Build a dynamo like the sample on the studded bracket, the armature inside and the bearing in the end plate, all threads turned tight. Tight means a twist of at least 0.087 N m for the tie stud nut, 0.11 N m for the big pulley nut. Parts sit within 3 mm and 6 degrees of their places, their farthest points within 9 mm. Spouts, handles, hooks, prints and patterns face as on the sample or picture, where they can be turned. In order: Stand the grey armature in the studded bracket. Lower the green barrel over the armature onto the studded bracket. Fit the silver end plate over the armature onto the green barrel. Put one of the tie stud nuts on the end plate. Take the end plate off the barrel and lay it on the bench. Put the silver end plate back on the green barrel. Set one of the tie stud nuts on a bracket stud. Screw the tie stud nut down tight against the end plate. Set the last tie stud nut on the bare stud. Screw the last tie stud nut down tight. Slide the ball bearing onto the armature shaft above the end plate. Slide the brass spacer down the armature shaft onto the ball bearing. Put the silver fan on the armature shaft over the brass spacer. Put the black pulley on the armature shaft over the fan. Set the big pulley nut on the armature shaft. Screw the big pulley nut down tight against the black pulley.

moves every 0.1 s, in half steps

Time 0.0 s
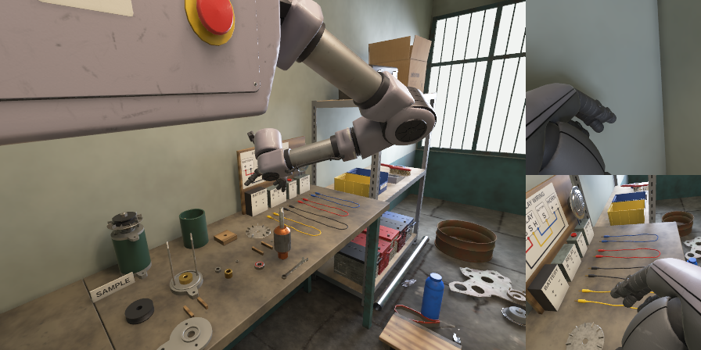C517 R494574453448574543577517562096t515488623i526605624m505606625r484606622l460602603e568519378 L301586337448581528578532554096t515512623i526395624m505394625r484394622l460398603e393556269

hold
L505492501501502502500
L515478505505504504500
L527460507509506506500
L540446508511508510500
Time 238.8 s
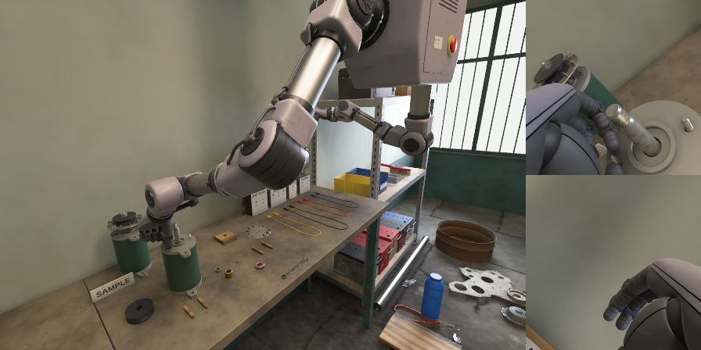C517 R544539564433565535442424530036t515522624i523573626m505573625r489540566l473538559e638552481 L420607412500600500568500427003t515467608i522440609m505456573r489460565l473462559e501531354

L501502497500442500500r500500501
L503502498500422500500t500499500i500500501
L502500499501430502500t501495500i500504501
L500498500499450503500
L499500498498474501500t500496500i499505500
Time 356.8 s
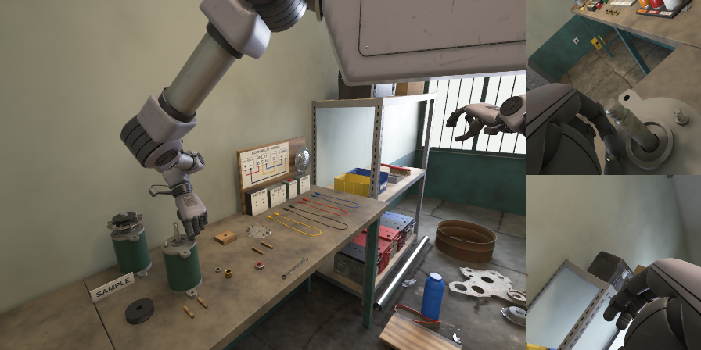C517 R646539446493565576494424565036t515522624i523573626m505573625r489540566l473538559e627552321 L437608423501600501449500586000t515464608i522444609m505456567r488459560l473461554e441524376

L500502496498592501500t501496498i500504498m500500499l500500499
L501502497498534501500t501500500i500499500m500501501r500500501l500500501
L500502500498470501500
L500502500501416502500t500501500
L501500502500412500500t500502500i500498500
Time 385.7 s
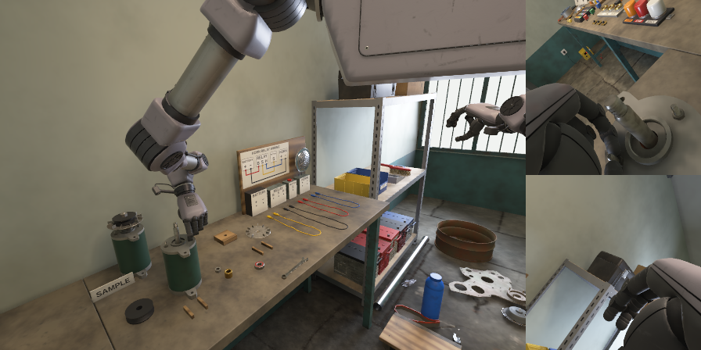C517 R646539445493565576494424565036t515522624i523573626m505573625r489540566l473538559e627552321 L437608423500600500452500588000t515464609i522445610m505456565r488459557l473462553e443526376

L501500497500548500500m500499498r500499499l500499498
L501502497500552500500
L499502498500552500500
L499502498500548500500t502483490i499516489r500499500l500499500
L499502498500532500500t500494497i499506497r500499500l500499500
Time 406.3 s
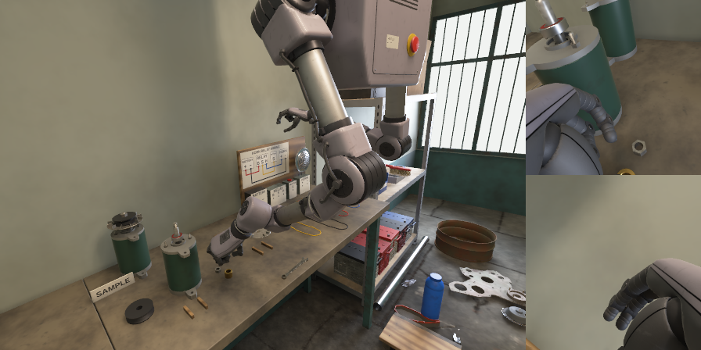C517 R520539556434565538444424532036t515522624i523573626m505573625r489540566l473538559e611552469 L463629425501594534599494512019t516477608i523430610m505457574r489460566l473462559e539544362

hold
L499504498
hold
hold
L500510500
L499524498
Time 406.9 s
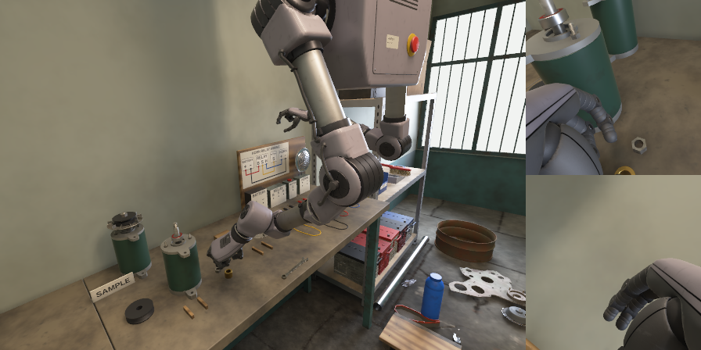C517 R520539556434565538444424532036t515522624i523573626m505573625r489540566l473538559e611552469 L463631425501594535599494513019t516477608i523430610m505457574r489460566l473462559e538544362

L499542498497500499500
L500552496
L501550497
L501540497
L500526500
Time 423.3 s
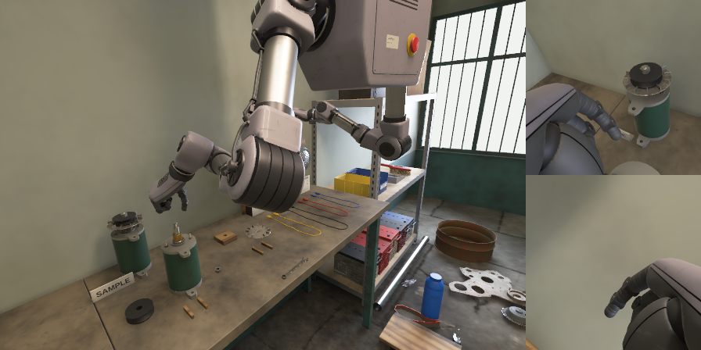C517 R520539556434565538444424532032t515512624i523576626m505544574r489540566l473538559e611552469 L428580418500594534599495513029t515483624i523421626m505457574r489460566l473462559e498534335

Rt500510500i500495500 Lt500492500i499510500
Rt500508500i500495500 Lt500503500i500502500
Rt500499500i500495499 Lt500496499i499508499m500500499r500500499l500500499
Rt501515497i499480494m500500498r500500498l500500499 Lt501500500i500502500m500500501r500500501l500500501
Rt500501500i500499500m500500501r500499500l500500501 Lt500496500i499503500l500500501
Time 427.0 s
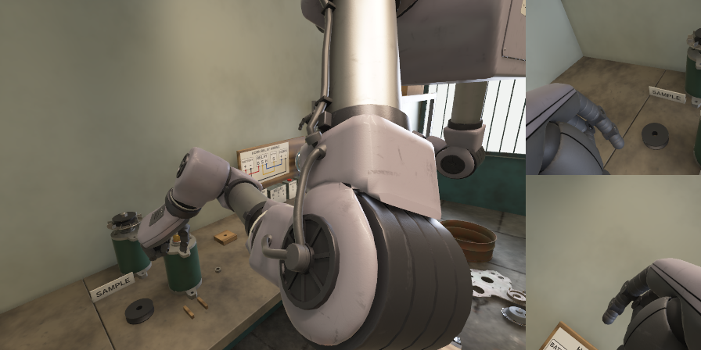C517 R539541504435565539444424533017t515524624i522569626m505544574r489540566l473538560e628552415 L445582367501594534599495512018t515477624i522431626m505456574r489460566l473462560e513535284

R500534500e498538501 L500532500e496536498
R500542500e500542500 L500542500e500542500
R500552500e501544497 L500552500e505548504
R500552500e501544497 L500554500e508548505
R500550500e501544497 L500550500e505546504
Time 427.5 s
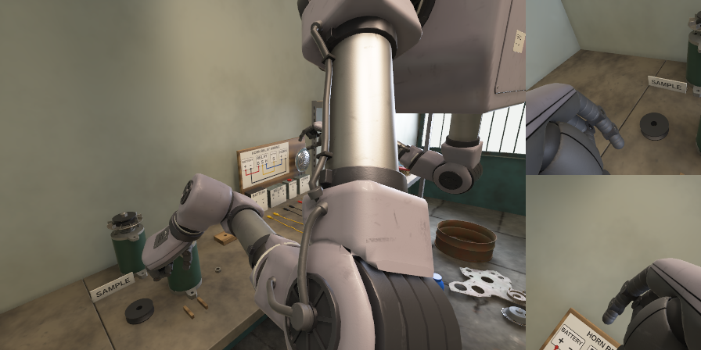C517 R539553504435565539444424533017t515524624i522569626m505544574r489540566l473538560e628563414 L445594367501594534599495512018t515477624i522431626m505456574r489460566l473462560e514546284

R500546500e502544499 L500544500e503544501
R500542500e500544500 L500540500e499542498
R500540500e500544500 L500540500e499542498
R500542500e500544500 L500544500e500544500
R500546500e500544500 L500548500e501546502
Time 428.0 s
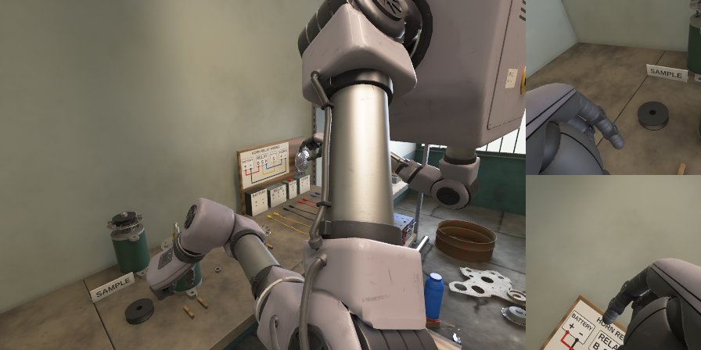C517 R539564504435565539444424533017t515524624i522569626m505544574r489540566l473538560e628574414 L445605367501594534599495512018t515477624i522431626m505456574r489460566l473462560e514557284

R500544500e500544500 L500544500e500544500
R500538500e500542500 L500538500e499542498
R500542500e500544500 L500542500e500544500
R500546500e500544500 L500546500e501546502
R500542500e500542500 L500542500e500542500
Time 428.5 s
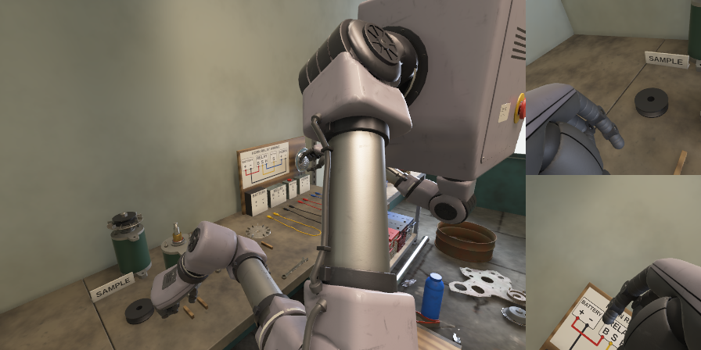C517 R539576504435565539444424533017t515524624i522569626m505544574r489540566l473538560e628586414 L445617367501594534599495512018t515477624i522431626m505456574r489460566l473462560e514568284

R500542500e500542500 L500542500e500542500
R500542500e500542500 L500542500e500542500
R500542500e500542500 L500542500e500542500
R500540500e500542500 L500540500e499542498
R500540500e500542500 L500540500e499542498
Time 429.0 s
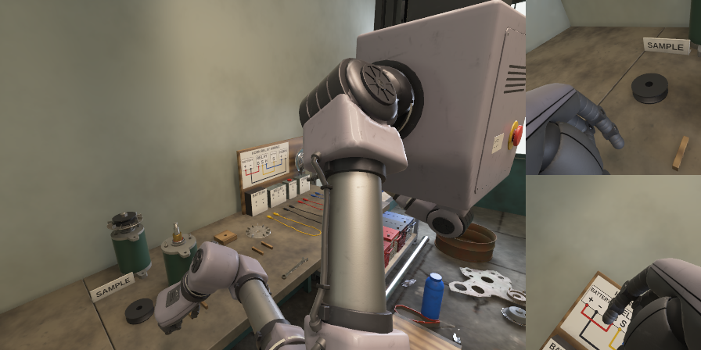C517 R539586504435565539444424533017t515524624i522569626m505544574r489540566l473538560e628596414 L445627367501594534599495512018t515477624i522431626m505456574r489460566l473462560e514579284

R500542500e500542500 L500542500e500542500
R500542500e500542500 L500544500e500544500
R500540500e500542500 L500540500e499542498
R500536500e499544503 L500534500e495540496
R500526500e498538504 L500524500e491532494
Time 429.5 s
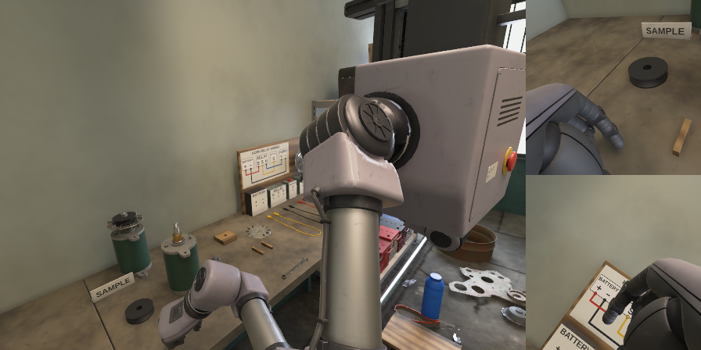C517 R539596504435565539444424533017t515524624i522569626m505544574r489540566l473538560e628607414 L445637367501594534599495512018t515477624i522431626m505456574r489460566l473462560e514590284

R500516500e499524503 L500516500e493520497
hold
hold
R494508501496500498500 L501494509500504500500
R484514500491502496500 L503482521502508499500
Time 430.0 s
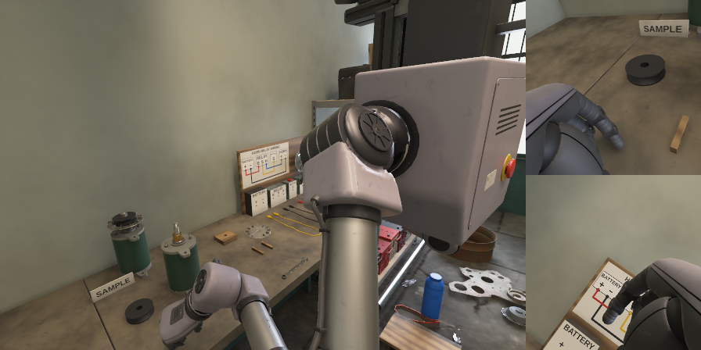C517 R539598504435566538444425535017t515524624i522569626m505544574r489540566l473538560e627610415 L445637368501594534599495510018t515477624i522431626m505456574r489460566l473462560e513592283

R466522502480504494500 L507462543502514499500
R451534504470504490500 L511444561503520498500
R437544508461504486500 L515428580502526496500
R430550507457506484500 L518420592502530496500
R423554507454506481500 L520414598504534495500
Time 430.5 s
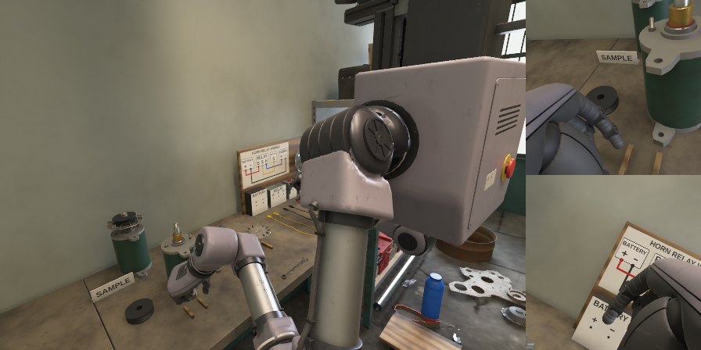C517 R525609504444581518439445557017t515524624i522569626m505544574r489540566l473538560e606611415 L449621387510593535599493489018t515477624i522431626m505456574r489460566l473462560e511601298

R420556506452506482500 L521412600504534495500
R423556507452508482500 L520418598504534495500
R424558506454508481500 L523424603505534497500
R424558509453506480500 L523442608503534498500
R426554510455506483500 L523462612502532496500
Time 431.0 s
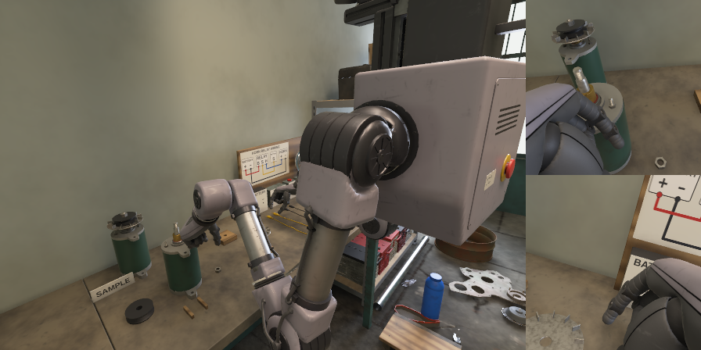C517 R505624505459590483437485576017t515524624i522569626m505544574r489540566l473538560e582602424 L455602413523591533591491460018t515477624i522431626m505456574r489460566l473462560e509610338

R434548507460506484500 L526480620504532495500
R447544504467506487500 L527492626504532495500
R463532501476504491500 L527500626504532495500
R478520502485502495500 L528502628503532498500
R488510500493500497500 L529502630505534497500
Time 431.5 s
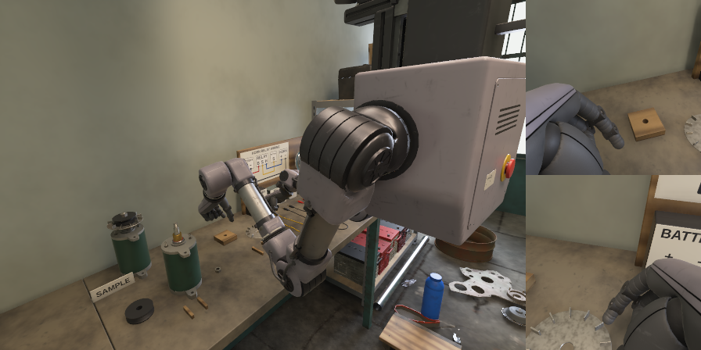C517 R494633505465586464439509579017t515524624i522569626m505544574r489540566l473538560e571593436 L463600445536590527575490435018t515477624i522431626m505456574r489460566l473462560e515603373

L528502628505532497500
L525502627505532497500
R502500499 L526502629505532497500
L525504627505530497500
L526510620505528497500
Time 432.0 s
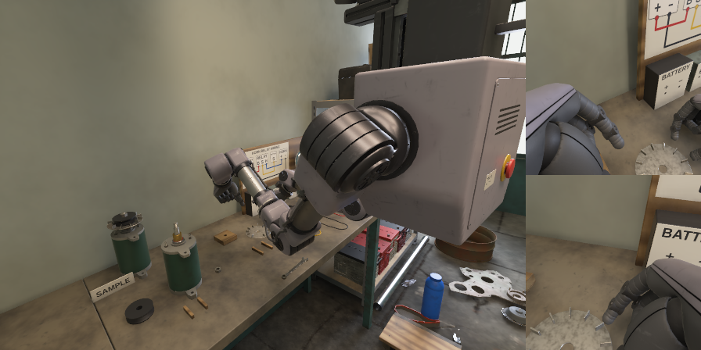C517 R494633505466587464439509579017t515524624i522569626m505544574r489540566l473538560e571592436 L470601478545587518553490416018t515477624i522431626m505456574r489460566l473462560e512590393

L521530600503524498500
L514556578503518498500
L506588545
L502610520503502501500
L499614503
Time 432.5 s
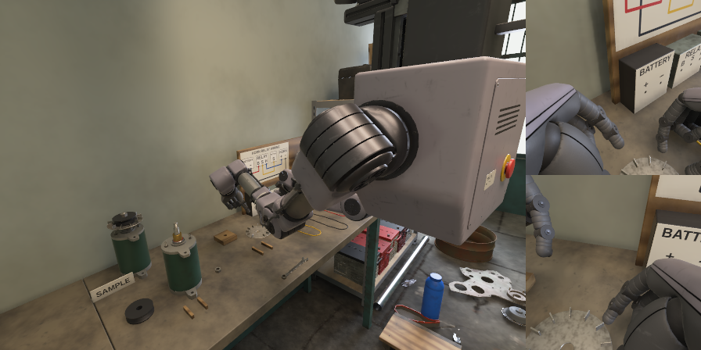C517 R494633505466587464439509579017t515524624i522569626m505544574r489540566l473538560e571592436 L474619493548587513541491409018t515476624i522431626m505456574r489460566l473462560e508582399

R500500500 L498606497
L495576496
L496550498
L497522499
L499508498500500500500
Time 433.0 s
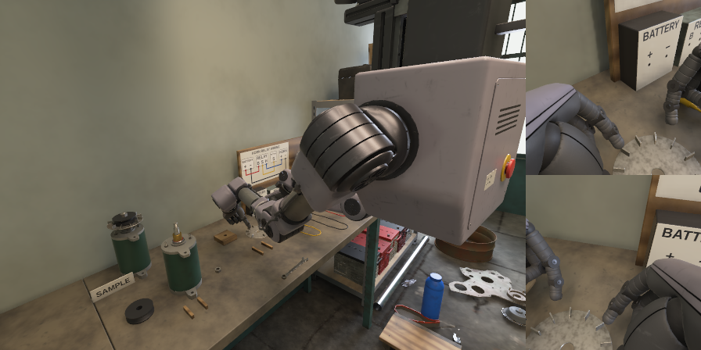C517 R494633505466587464439509579017t515524624i522569626m505544574r489540566l473538560e571592436 L474633492548587514542491410018t515476624i522431626m505456574r489460566l473462560e507583398

hold
hold
R500504500 L498504501
R500510500 L498510501
R499520498 L499516498
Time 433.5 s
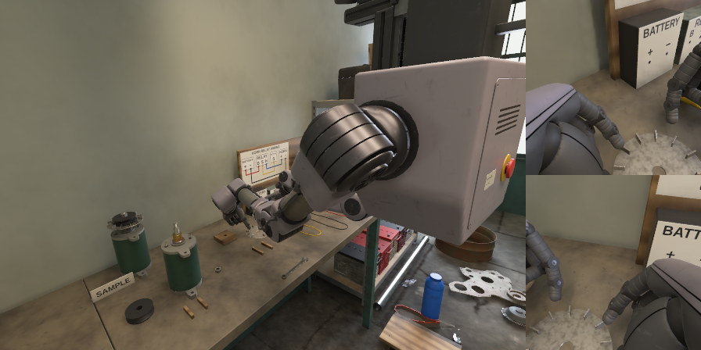C517 R494634505466587464439509579017t515524624i522569626m505544574r489540566l473538560e571592436 L473634492548587514542491410018t515476624i522431626m505456574r489460566l473462560e506583398

R499526498500502500500 L499522498
R499528498 L499526498
R499526498 L500526500
R500524500 L500524500
R500522500 L500522500
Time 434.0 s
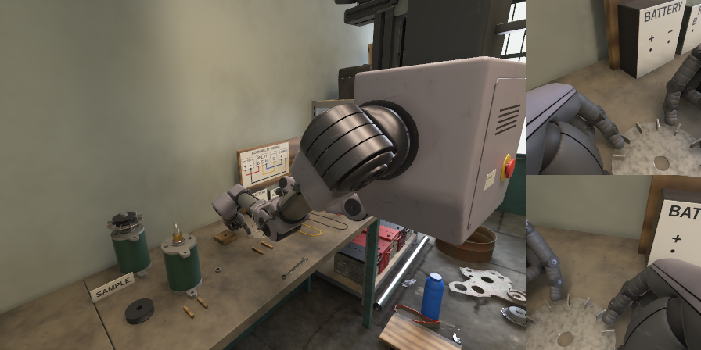C517 R494641505465587464440509579017t515524624i522569626m505544574r489540566l473538560e572592436 L474641492548587514542491410018t515476624i522431626m505456574r489460566l473462560e505583398

R501516502 L498516501
R500510500 L498512501
hold
R500504500i500501500 L501504497i500499500
Ri500502500
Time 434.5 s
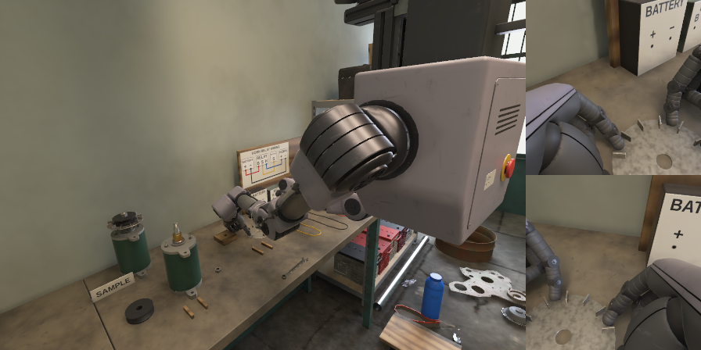C517 R494642505465587464440508579017t515523624i522568625m505544574r489540566l473538560e572592436 L473642492548587514542492410017t515476624i522432626m505456574r489460566l473462560e504582398

Rt500504500i500497500 Lt500496500i500503500
Rt500505500i500496500 Lt500494500i500505500
Rt500505500
Rt499500500i500495500 Lt500500499i500505500
Ri500496500 Lt500498500i500501500
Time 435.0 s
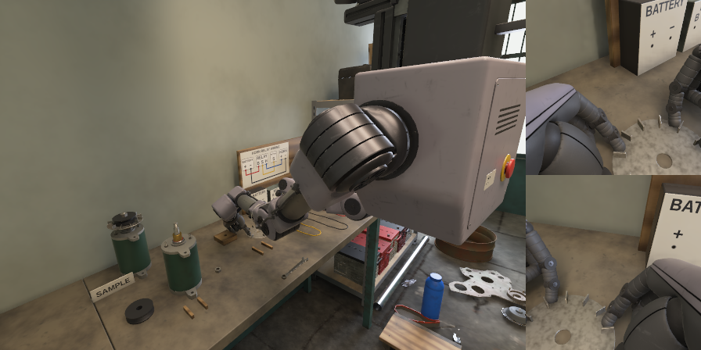C517 R494642505465587464440509579013t515525625i522564626m505544574r489540566l473538560e572592437 L473642492548587514542491410013t515475625i522436626m505456574r489460566l473462560e504582398

Rt500504499i500498499l500500499 Lt500493498i500505498m500500499r500500499l500500499
Rt500511498i499495498m500500498r500500498l500500498 Lt500487497i499509497m500500497r500500497l500500497
Rt501516496i499490496m500500497r500500497l500500497 Lt501484496i499512496
Rm500500497r500500497 Lm500500497r500500497l500500497
Ri499489496m500500497r500500497l500500498 Lm500500497r500500497l500500498
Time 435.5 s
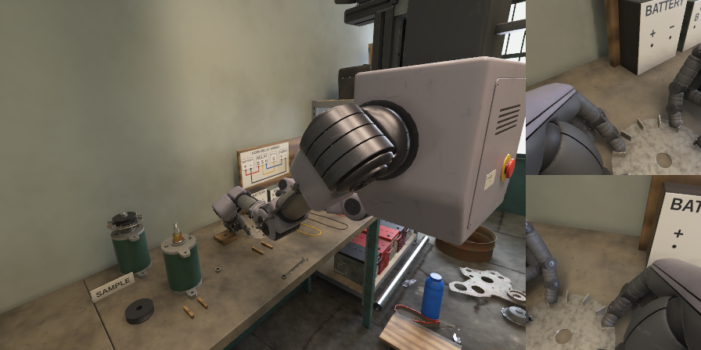C517 R494642505465587464440509579011t516528624i522563625m505544571r489540563l473538557e572592436 L473642492548587514542491410011t516473624i522437625m505456571r489460562l473462556e504582398

Rt500513497m500500497r500500497l500500498 Lm500500497l500500498
Rm500500497r500500497l500500498 Lm500500497r500500497l500500498
Rm500500497r500500497l500500498
R502502499 Lm500500497r500499497l500499498
R502500499m500500497r500501497l500501498 L500498500
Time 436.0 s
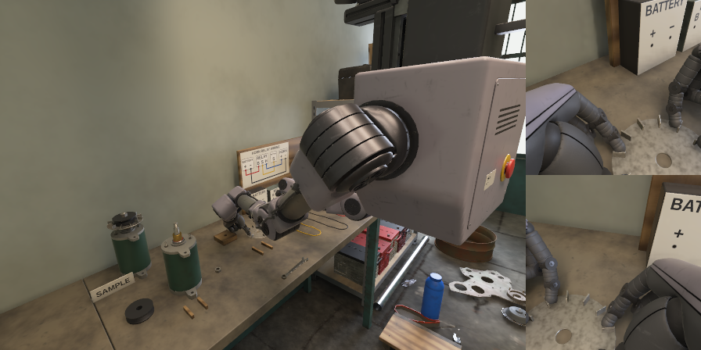C517 R494642505465587464440509579010t516528624i522563625m505544567r489540559l473538554e571592436 L473642492548587514542491410011t516472624i522437625m505456566r488459558l473462553e504582398

R500490500 L499490498m500500497r500499498l500499498
R498474501500498500500m500500497l500501498 L497474499500498500500t500489497i499510497m500500497r500499498
R492454502t501510497i499490497m500501498r500501499l500501498 L495454499t500493498i499506498m500499498l500499499
R489436504500496500500t501511497i499489497m500501498 L490438499500496500500t501492498i500508498r500499499
R481422504500492500500t501512497i499488497r500501499l500501499 L485424498500494500500t501490498i499509497l500499499
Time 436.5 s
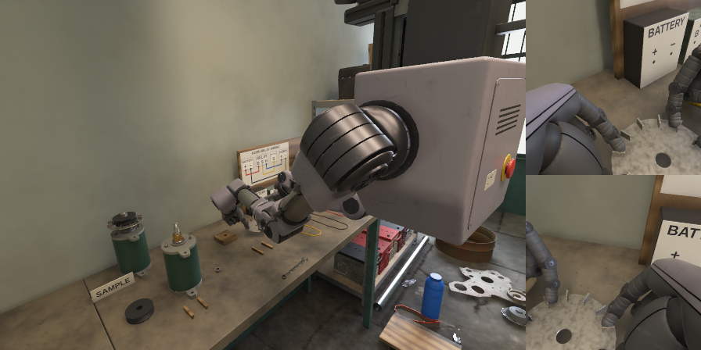C517 R492632505466587463438509578011t515528624i522563625m505545563r488542556l472539551e570591437 L472632492548587515544491411011t515472624i522436625m505455563r488458556l472460551e506584397

R475412506500490500500i499488496r500501499l500501499 L480414498500490500500t501489498i499511497
R472410508500488500500 L477410497500490500500t501488497i499512496
R472406508500488500500 L477406497500490500500t501487497
R472408508500488500500 L477406497500490500500i499512496
R471408506500488500500 L477408497500490500500
